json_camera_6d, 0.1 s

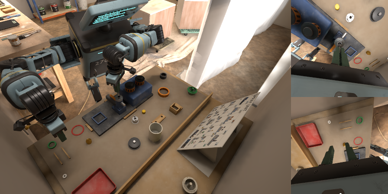R -337 149 655, -5 68 74, -74 -52 43, 37. L -148 -40 872, -4 67 74, -31 69 -65, 3. Base. Camera 835, 5 -67 -74
{"right": {"position": [-0.337, 0.149, 0.655], "rotation": [-0.674, 0.520, -0.525, -0.737, -0.523, 0.429], "gripper": 0.037}, "left": {"position": [-0.148, -0.040, 0.872], "rotation": [0.949, 0.257, -0.181, -0.312, 0.693, -0.650], "gripper": 0.003}, "base": [0.000, 0.000, 0.000]}

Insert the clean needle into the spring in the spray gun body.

{"right": {"position": [-0.337, 0.149, 0.655], "rotation": [-0.674, 0.519, -0.525, -0.737, -0.523, 0.429], "gripper": 0.037}, "left": {"position": [-0.143, -0.035, 0.876], "rotation": [0.949, 0.257, -0.181, -0.312, 0.693, -0.650], "gripper": 0.000}, "base": [0.000, 0.000, 0.000]}
